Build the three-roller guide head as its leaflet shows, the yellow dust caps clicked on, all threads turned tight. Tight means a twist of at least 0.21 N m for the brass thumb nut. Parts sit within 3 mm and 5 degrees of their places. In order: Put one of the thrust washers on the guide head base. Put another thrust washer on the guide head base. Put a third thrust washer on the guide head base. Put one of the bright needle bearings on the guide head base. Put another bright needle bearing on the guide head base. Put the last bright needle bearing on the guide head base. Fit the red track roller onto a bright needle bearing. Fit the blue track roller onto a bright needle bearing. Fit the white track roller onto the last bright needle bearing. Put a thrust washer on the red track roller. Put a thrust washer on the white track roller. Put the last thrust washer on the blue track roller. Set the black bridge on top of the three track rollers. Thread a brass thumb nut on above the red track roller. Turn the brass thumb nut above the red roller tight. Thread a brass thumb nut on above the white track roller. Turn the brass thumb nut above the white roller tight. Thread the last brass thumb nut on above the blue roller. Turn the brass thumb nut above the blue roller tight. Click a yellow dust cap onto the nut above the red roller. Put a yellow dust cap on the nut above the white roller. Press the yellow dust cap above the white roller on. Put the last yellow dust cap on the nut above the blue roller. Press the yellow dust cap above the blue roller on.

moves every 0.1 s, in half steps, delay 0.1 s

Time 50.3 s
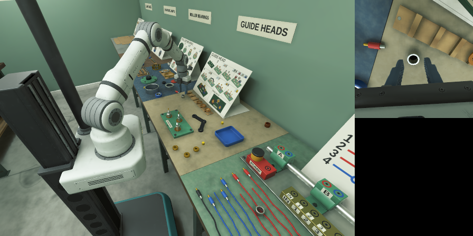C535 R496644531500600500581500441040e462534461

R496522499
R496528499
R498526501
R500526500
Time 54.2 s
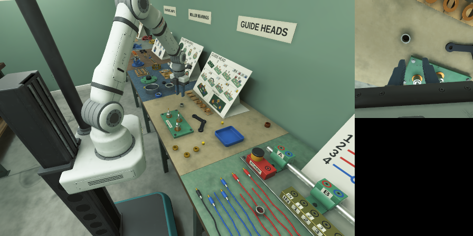C535 R492630495500600500575500433040e459507440

R502560531500512500500
R502552512500508500500
R501542502
R500526500
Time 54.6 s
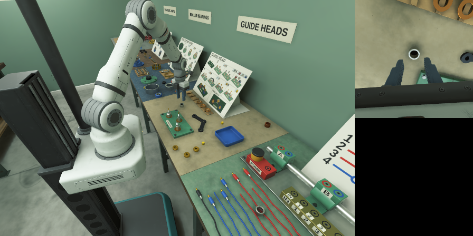C535 R493642501500600499569500428040e462515447

R499510498502500499500
hold
hold
R503510501
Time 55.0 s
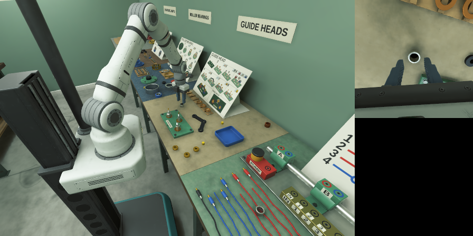C535 R493644501500600500569500428040e462516447

R505524502
R503530501
R500528500
R500524500
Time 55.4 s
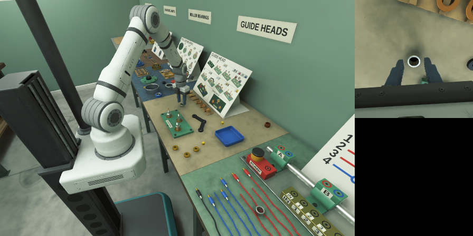C535 R493649501500600500569500428040e464519450

R500520500
R500514500
hold
hold
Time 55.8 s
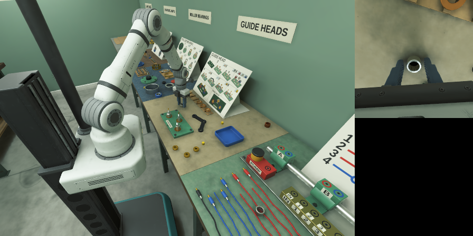C535 R493653502500600500569500428040e464521451

R499498498500500500476
hold
hold
R500500500
hold
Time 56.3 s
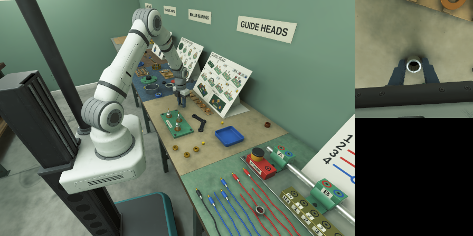C535 R493653501500600500569500428027e464521451

hold
hold
hold
R500476500
R500450500
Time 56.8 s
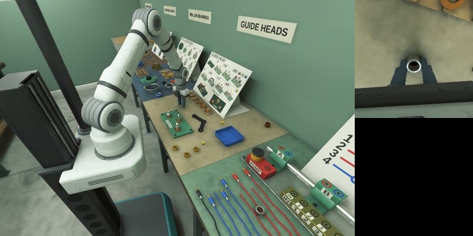C535 R493651501500600500569500428027e464520450

R500426500
R499414498
R500412487
R498418469
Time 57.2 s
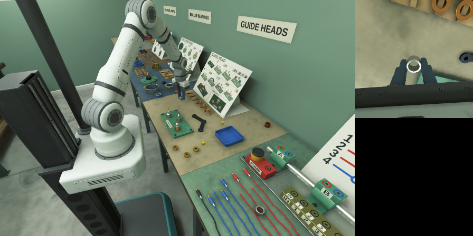C535 R493634500500600500569500428027e460510442

R495436443
R490458417
R489478402
R491492395
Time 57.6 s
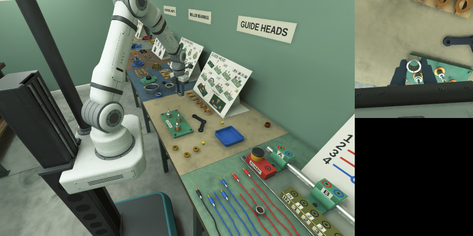C535 R492624484500600501569501428027e455499429

R490502393
R490510398
R491526412
R493544432
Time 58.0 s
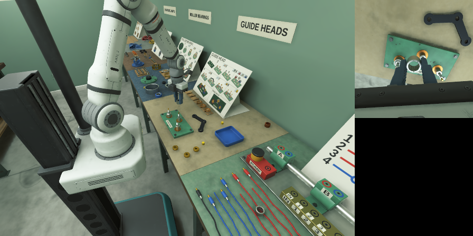C535 R490626463500600501569501428027e454494419

R498556463
R498558488
R500550500
R501538502
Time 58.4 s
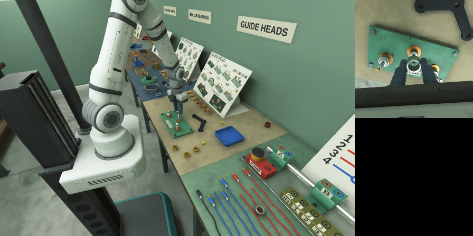C535 R490638458500600500569500428027e460498424

R500522500
hold
hold
hold
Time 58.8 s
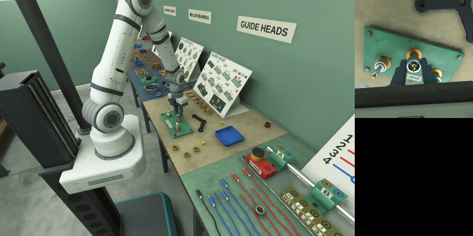C535 R490641458500600500569500428027e462500426

hold
R502506499
R502512499
R502520499
R500524500
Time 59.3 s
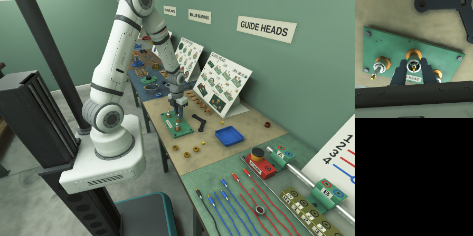C535 R490643458500600500569500428027e463501427

R500524500
R500522500
R500512500
R500504500
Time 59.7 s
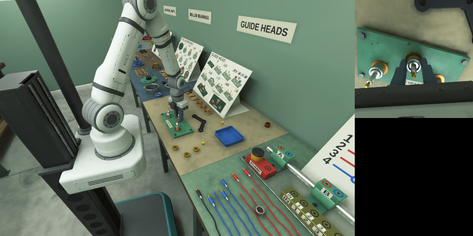C535 R490648458500600500569500428027e466504430

hold
hold
R500500500500500500510
hold
hold
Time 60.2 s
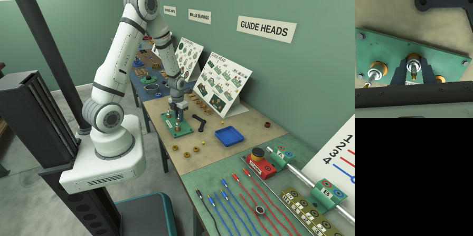C535 R490648458500600500569500428034e466504430

hold
R500486500
R500462500
R500436500
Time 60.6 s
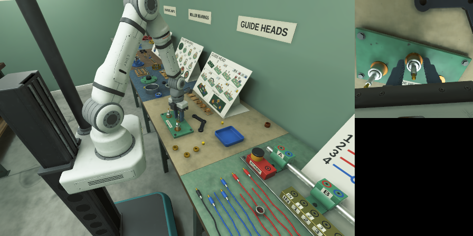C535 R490646458500600500569500428037e464502428

R500418500500502500500
R504416488500502500503
R516426467500502500500
R531446443498504501500
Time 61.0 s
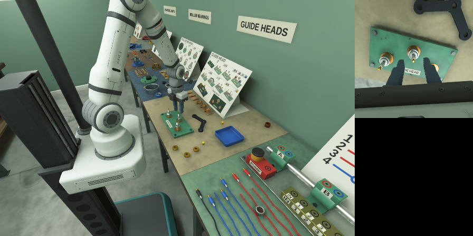C535 R491630456500600501569500427039e455493415

R543470422
R549488409500504500500
R551496402
R551500402499504498500
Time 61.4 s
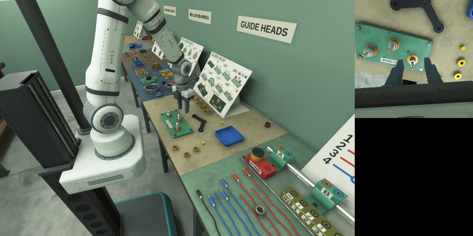C535 R500624439500600501566501425040e456490404

R551502404
R551502404498502501500
R551500404498504501500
R551500404
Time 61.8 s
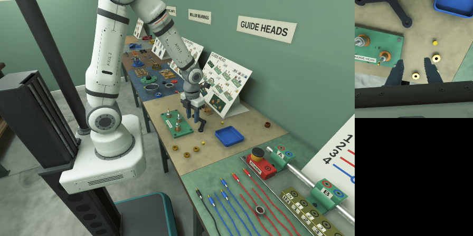C535 R511624418500600501565501424040e461490396

R551500404499502498500
R553500403499504498500
R553502403
R553502403498504501500
